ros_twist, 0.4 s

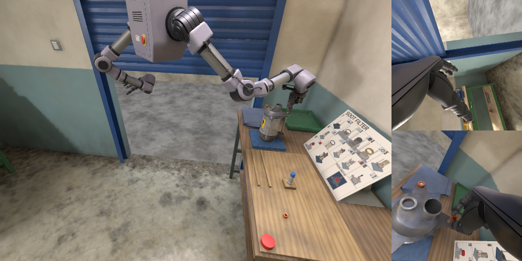R 592 -438 1091, 1 -1 -100, 84 54 0, 4, tips 15 32 124, 21 58 126, 5 45 63, -12 43 56, -28 40 51. L -87 464 1054, -83 26 -49, -21 -96 -16, 96, tips 15 12 123, 26 -105 124, 5 -106 125, -16 -106 122, -40 -102 103. Base. Camera -399 -910 1543, 48 69 -54, 83 -56 1

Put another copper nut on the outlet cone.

right_twist: {linear: {x: -0.002, y: 0.000, z: -0.012}, angular: {x: 0.00, y: 0.00, z: 0.00}}
right_gripper: {position: 0.000}
right_thumb: {thumb_x: 0.000, thumb_y: 0.000, thumb_z: 0.000}
right_index: {index_x: 0.000, index_y: 0.000, index_z: 0.000}
right_middle: {middle_x: 0.000, middle_y: 0.000, middle_z: 0.000}
right_ring: {ring_x: 0.000, ring_y: 0.000, ring_z: 0.000}
right_little: {little_x: 0.000, little_y: 0.000, little_z: 0.000}
left_twist: {linear: {x: 0.000, y: 0.000, z: 0.000}, angular: {x: 0.00, y: 0.00, z: 0.00}}
left_gripper: {position: 0.096}
left_thumb: {thumb_x: 0.000, thumb_y: 0.000, thumb_z: 0.000}
left_index: {index_x: 0.000, index_y: 0.000, index_z: 0.000}
left_middle: {middle_x: 0.000, middle_y: 0.000, middle_z: 0.000}
left_ring: {ring_x: 0.000, ring_y: 0.000, ring_z: 0.000}
left_little: {little_x: 0.000, little_y: 0.000, little_z: 0.000}
cmd_vel: {linear: {x: 0.000, y: 0.000}, angular: {z: 0.000}}
